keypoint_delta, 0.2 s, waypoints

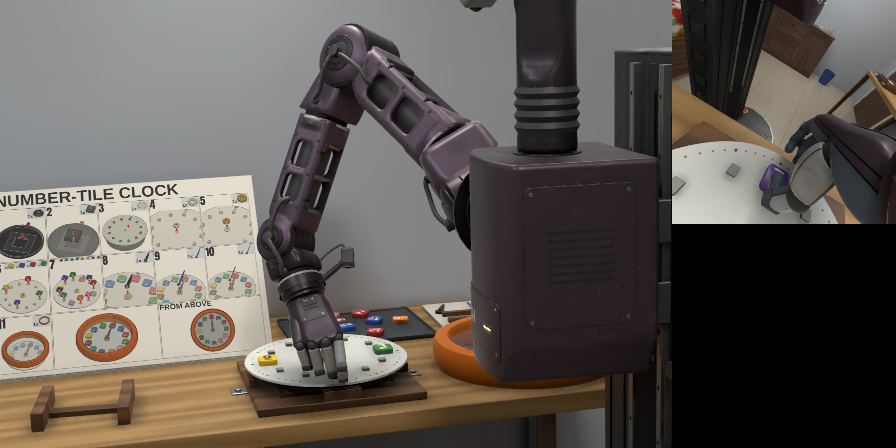R -14 458 1431, 21 97 9, 18 6 -98, 18, tips 16 18 88, 14 61 92, 5 36 62, -8 34 55, -18 33 50. Base. Camera 1276, -1 17 99, 100 4 0

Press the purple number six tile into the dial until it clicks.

R500506501501501502503500493t496500504i499499500m500500500r500500499l500500499 B500500500
